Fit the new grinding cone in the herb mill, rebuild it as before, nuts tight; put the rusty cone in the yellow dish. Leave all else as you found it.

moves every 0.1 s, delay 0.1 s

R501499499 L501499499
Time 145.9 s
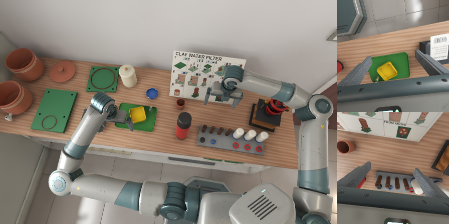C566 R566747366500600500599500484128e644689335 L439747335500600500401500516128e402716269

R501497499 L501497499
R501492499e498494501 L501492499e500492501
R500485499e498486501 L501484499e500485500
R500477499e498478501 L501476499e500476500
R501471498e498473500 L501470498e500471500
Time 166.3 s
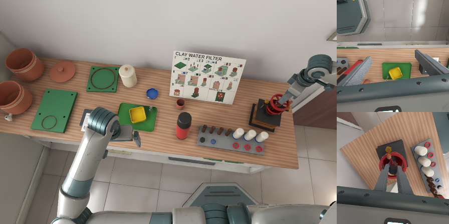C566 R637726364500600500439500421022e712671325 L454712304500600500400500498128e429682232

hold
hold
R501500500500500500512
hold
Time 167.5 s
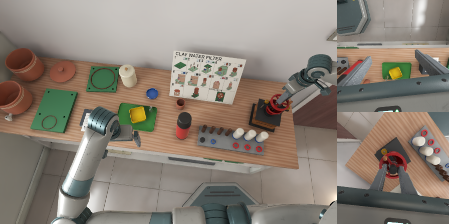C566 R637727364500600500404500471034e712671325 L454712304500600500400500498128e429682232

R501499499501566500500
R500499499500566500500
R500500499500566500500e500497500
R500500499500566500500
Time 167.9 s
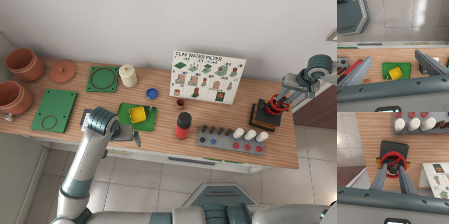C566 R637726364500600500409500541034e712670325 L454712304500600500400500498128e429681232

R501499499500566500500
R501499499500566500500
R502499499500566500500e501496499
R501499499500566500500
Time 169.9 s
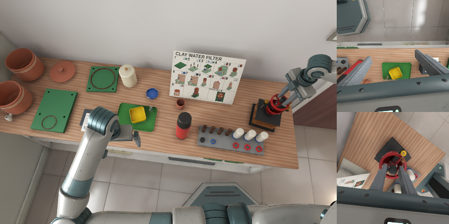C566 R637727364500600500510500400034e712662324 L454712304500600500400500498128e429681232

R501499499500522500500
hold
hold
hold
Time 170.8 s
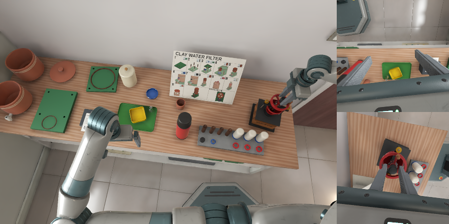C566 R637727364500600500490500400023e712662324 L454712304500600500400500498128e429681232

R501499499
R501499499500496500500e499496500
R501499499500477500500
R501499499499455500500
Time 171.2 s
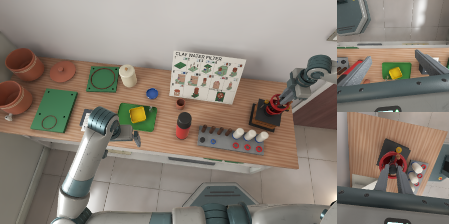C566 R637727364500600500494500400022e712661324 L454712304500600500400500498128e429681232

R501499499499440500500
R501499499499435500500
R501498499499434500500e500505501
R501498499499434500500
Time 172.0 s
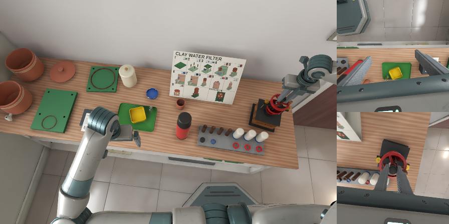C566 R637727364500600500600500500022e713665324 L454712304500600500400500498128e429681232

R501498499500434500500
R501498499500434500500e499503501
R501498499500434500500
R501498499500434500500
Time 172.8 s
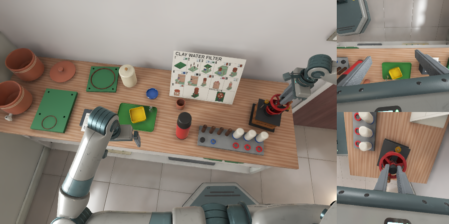C566 R637726364500600500503500600022e712668325 L454712304500600500400500498128e429681232

R501497499500434500500
R501497499500434500500e499503501
R501497499500434500500
R501497499500434500500
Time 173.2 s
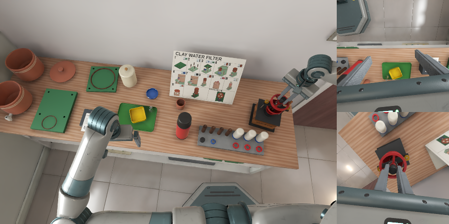C566 R637726364500600500422500563022e712669325 L454712304500600500400500498128e429681231

R501497499500434500500e500502500
R501497499500434500500
R501497499500434500500
R501497499500433500500e499503501
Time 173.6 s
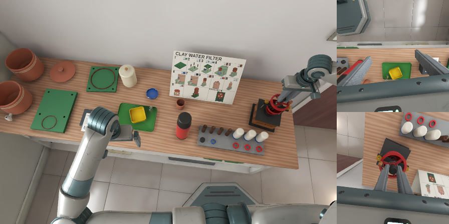C566 R637726364500600500400500497022e712670325 L454712304500600500400500498128e429682232

R501497499500433500500
R501497499500437500500
R501497499500457500500
R501497499500479500500
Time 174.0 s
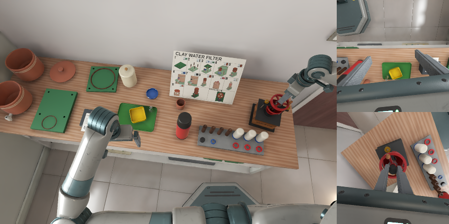C566 R637726364500600500436500423022e712672325 L454712304500600500400500498128e429681231

hold
hold
hold
R501498499500500500512
R501499499500503500500
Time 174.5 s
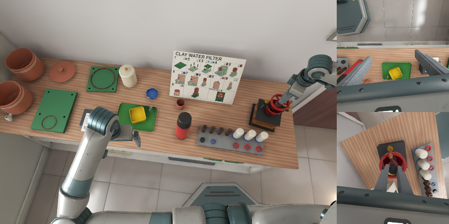C566 R637726364500600500441500420022e712672325 L454712304500600500400500498128e429681232

R501499499500522500500e498496501
R501501499500544500500
R501500499500560500500
R501500499500565500500e500498500
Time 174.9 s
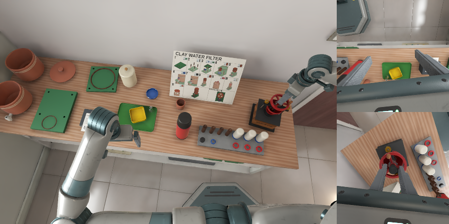C566 R637726364500600500423500436034e712671326 L454712304500600500400500498128e429681232

R501499498500566500500
R501499498500566500500
R501499499500566500500e500497500
R501499499500566500500
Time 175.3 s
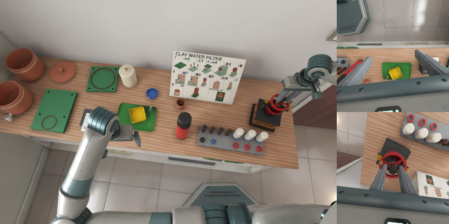C566 R637726364500600500402500521034e712670325 L454712304500600500400500498128e429681232

R501499499500566500500
R501500499500566500500e499495500
R501499499501566500500
R501499499501566500500
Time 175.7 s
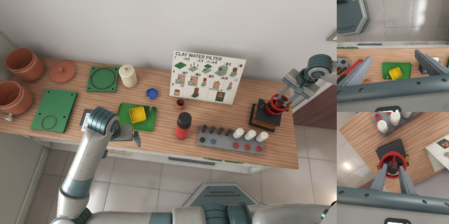C566 R637726364500600500449500586034e712668325 L454712304500600500400500498128e429682232

R501499499500566500500
R501499499500566500500
R501499499500566500500e498495501
R501499499500566500500
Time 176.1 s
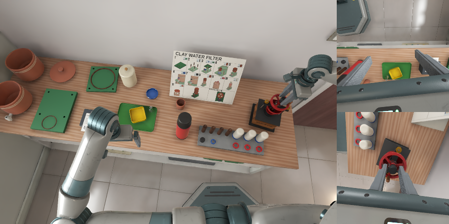C566 R637726364500600500528500596034e712667325 L454712304500600500400500498128e429681232

R501499499500566500500
R501500499500566500500
R501500499500566500500e499495500
R501499499500566500500
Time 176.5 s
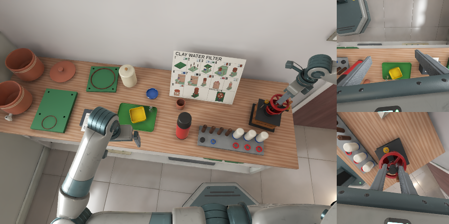C566 R637726364500600500589500545034e712666325 L454712304500600500400500498128e429681231

R501499499500566500500
R501499499501566500500
R501499499501566500500e499495500
R501499499501566500500
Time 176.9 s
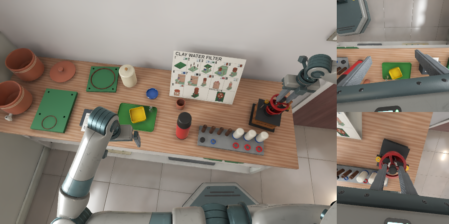C566 R637726364501600500594499465034e712664325 L454712304500600500400500498128e429681232

R501499499500566501500
R501499499500566501500e499496500
R501499499500566501500
R501499499500563500500
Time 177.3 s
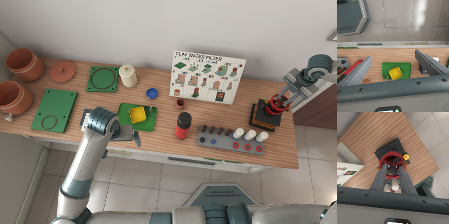C566 R637726364500600500539500408034e713662324 L454712304500600500400500498128e429681232

R500499499500544500500
hold
hold
hold
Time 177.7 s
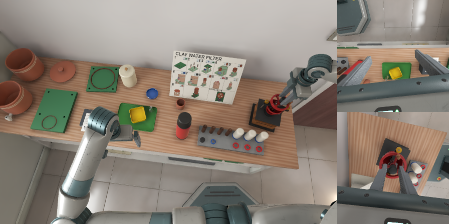C566 R637726364500600500491500400034e712662324 L454712304500600500400500498128e429681232

hold
R501500499500500500466
hold
hold
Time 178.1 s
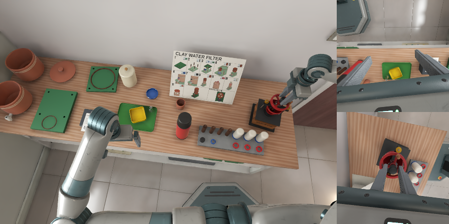C566 R637726364500600500491500400022e712662324 L454712304500600500400500498128e429681232

hold
R501499499500489500500
R501499499500468500500e500500500
R501499499500450500500
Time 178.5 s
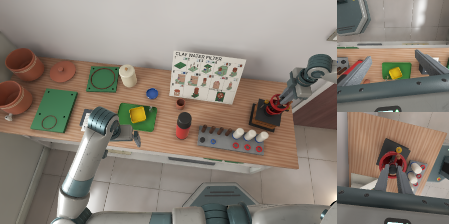C566 R637726364500600500498500400022e712662324 L454712304500600500400500498128e429681232

R501499499500441500500
R501498499500439500500
R501498499500439500500e500505501
R501498499500439500500
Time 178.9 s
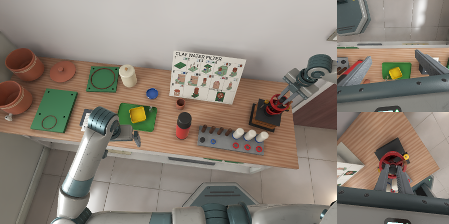C566 R637726364500600500571500430022e712664325 L454712304500600500400500498128e429681232

R501498499500438500500
R501498499500438500500e499503501
R501498499500438500500
R501497499500450500500
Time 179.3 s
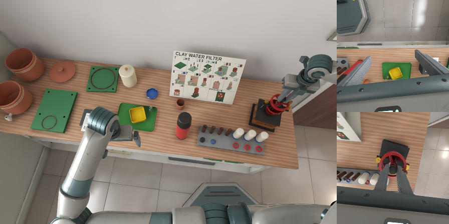C566 R637726364500600500599500489022e713665325 L454712304500600500400500498128e429681231

R501497499500470500500
hold
hold
hold
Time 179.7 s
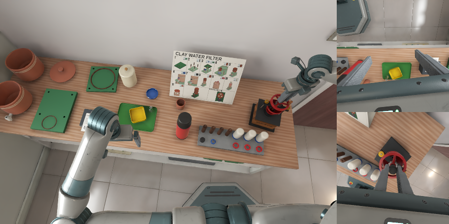C566 R637726364500600500597500525022e713666325 L454712304500600500400500498128e429681232

hold
R501497499500479500500
R501497499500457500500e497501502
R501497499500443500500
R501498499500439500500
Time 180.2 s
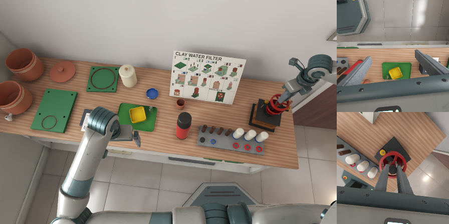C566 R637725364500600500584500554022e713666325 L454712304500600500400500498128e429681231

R501501499500439500500e499505501
R501501499500438500500
R501499499500439500500
R501499499500438500500e497502502
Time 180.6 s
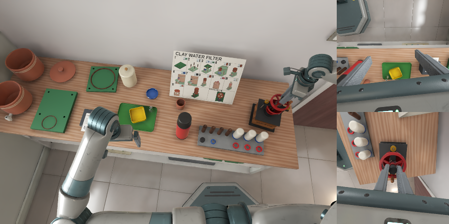C566 R637726364500600500533500594022e713667325 L454712304500600500400500498128e429681232

R501499499500438500500
R501499499500442500500
R501499499500460500500
R501500499500480500500
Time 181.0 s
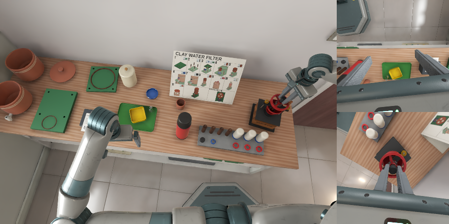C566 R637726364500600500459500591022e712668325 L454712304500600500400500498128e429681232

hold
hold
hold
R501491499
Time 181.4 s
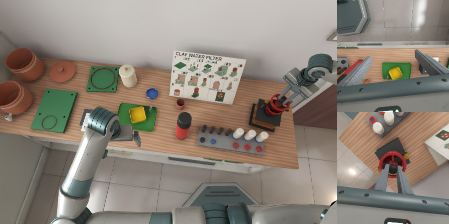C566 R637726364500600500444500583022e712669325 L454712304500600500400500498128e429681232

R501483499
R501472499
R502468501
R510470515500499500500e497484500
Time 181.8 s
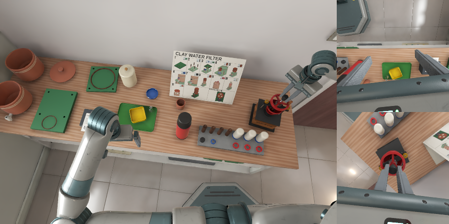C566 R637719364500600500444500583022e712666325 L454712304500600500400500498128e429681232

R520477531500497500500e497487500
R530487548500496500500
R535499556500496500500
R531524550501496500500
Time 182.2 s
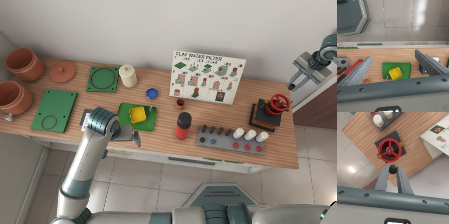C566 R644712376500600499441501581022e711662325 L454712304500600500400500498128e429681232

R524548537501496499500
R515568522502495499500e501534502
R509575512502495500500e502537502
R505578505501496500500e502539499
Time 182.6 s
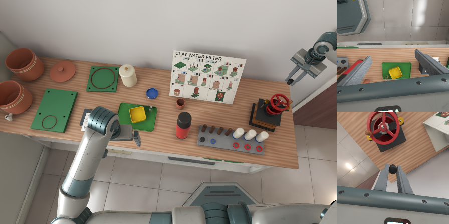C566 R652729389500600499437501578022e709669327 L454712304500600500400500498128e429681232

R503578502501497500500e499539500
R501577500501498500500
R501575499
R501566498
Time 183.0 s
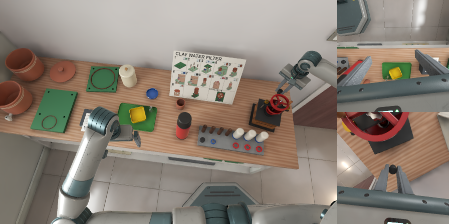C566 R652757390500600500434501575022e709683327 L454712304500600500400500498128e429682232

R501555499
R501538499
R501524499
R500514499
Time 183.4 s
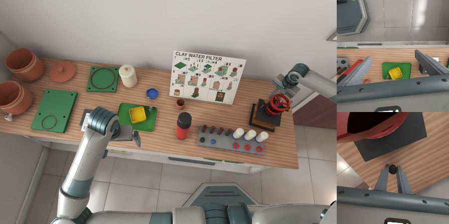C566 R653776390500600500434500575022e708694326 L454712304500600500400500498128e429681232

R500509499
R500506499
hold
hold
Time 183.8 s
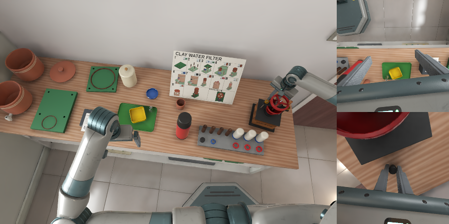C566 R652780390500600500434500575022e707697326 L454712304500600500400500498128e429681232

hold
R501499499
R501500499
R501501499
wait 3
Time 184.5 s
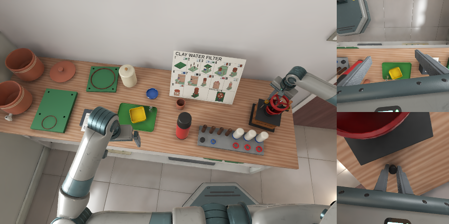C566 R653780390500600500434500575022e707697326 L454712304500600500400500498128e429681232

R501501500
hold
R501502499
hold
hold
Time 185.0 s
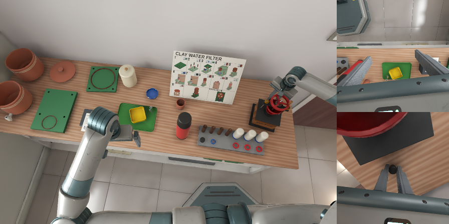C566 R653781390500600500434500575022e707697326 L454712304500600500400500498128e429681232

hold
R500501499
R500502499
hold
R501503499
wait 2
R501499499
hold
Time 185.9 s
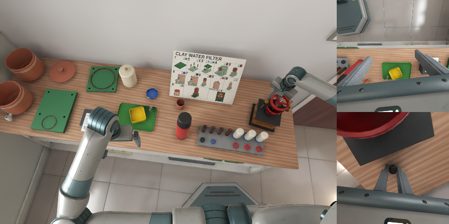C566 R653781390500600500434500575022e707698326 L454712304500600500400500498128e429681232

hold
hold
R501500500500500500513
hold
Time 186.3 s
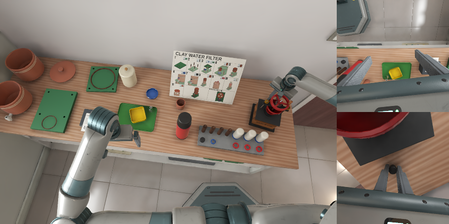C566 R653781390500600500434500575033e707698326 L454712304500600500400500498128e429681232

R500499499
R500499499
R500496499
R501491499
R501479499
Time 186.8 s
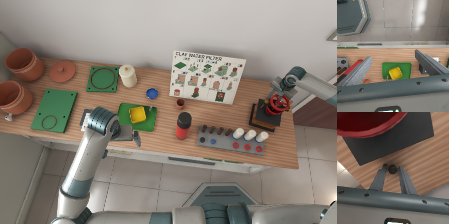C566 R652780390500600500434500575035e707697326 L454712304500600500400500498128e429681232

R501461499
R500443500
R500430499e504466503
R501423499500505500500e502460504
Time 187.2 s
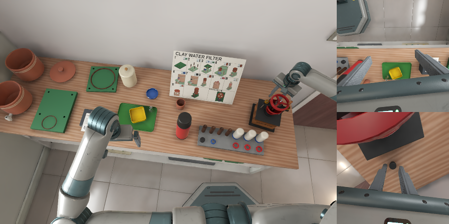C566 R652769390500600500434500575035e709692326 L454712304500600500400500498128e429681232

R500420498500517500500e500459504
R499420495499530500500e499461503
R496420491499538500500e498461501
R491426482500540500500
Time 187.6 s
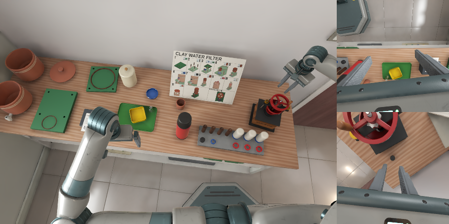C566 R652738389500600500454500589035e710674327 L454712304500600500400500498128e429681231

R482443466500541500500
R474464452500540500540
R469484444499538500540
R471497447499533500540e502494498
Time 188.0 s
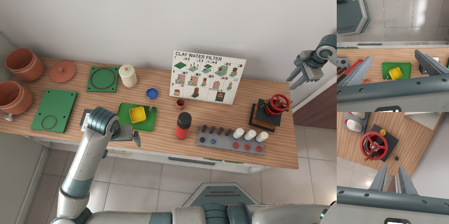C566 R645719377500600501502499600058e712667326 L454712304500600500400500498128e429681232

R478506460499525501528e501498499
R487509475499516501500e499503501
R495508488499508501500e499504501
R499504495e499503501
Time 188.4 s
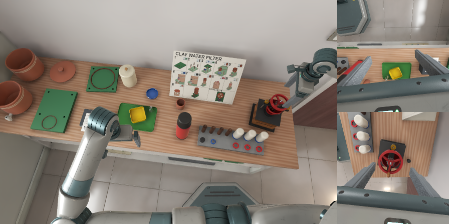C566 R638720364500600501531499595101e712666325 L454712304500600500400500498128e429681232

hold
hold
hold
R501507499
R501515499
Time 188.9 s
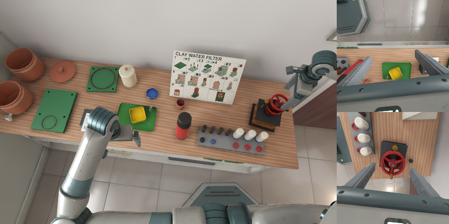C566 R637721364500600500532500595101e712667325 L454712304500600500400500498128e429681232

R501524499
R501528499
R500525499
R501517499
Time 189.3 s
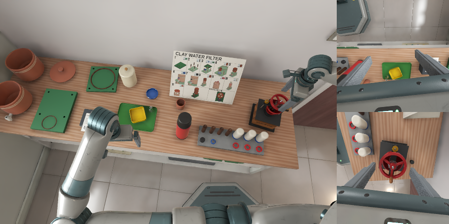C566 R637729364500600500532500595101e713672325 L454712304500600500400500498128e429681232

R501508499
hold
hold
R500499499500500500460
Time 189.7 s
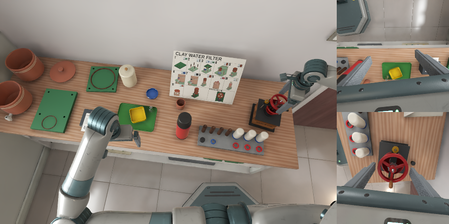C566 R637733364500600500532500595101e713673325 L454712304500600500400500498128e429681232

R500499499500500500460
R501499499500500500460
R501499499500500500490
R501499499500500500490
R501499499500500500490
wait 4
R501495499
R501490499
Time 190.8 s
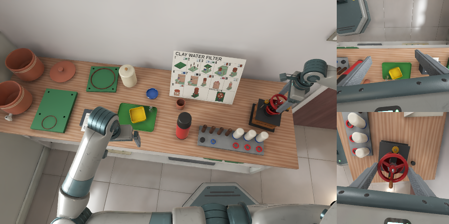C566 R637733364500600500532500595088e713673325 L454712304500600500400500498128e429681232

R501482499
R500476499
R500472499
R500471502500502500500
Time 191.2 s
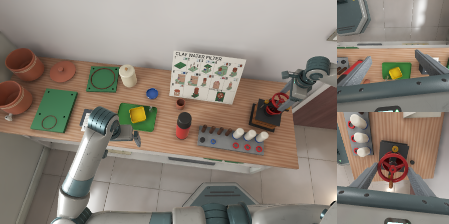C566 R637728364500600500532500595088e712671325 L454712304500600500400500498128e429681232

R499474517500513500500
R497480535500526500500e479486511
R494487554500538500500e467487517
R492496566501546500500
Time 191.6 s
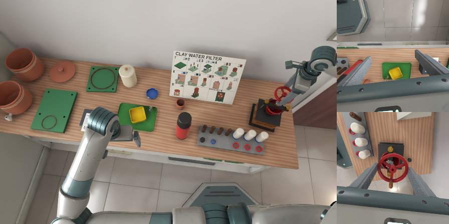C566 R636718372500600499550501587088e706664329 L454712304500600500400500498128e429681232

R492510569501549500500
R493525565502550499500
R495545551502551499500
R497561537502551499500e471529512
